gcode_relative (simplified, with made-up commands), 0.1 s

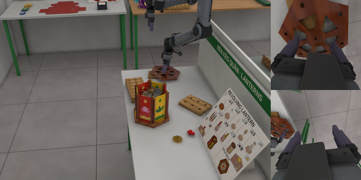R 260 -293 268, 0 0 -100, 0 -100 0, 94. L 189 13 56, 9 -2 -100, -42 -91 -2, 94. Base. Camera 597 1887 1080, -8 -84 -54, -99 10 -2

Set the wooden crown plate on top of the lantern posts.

T2 G91 G1 X0.9 Y-0.3 Z-8.2
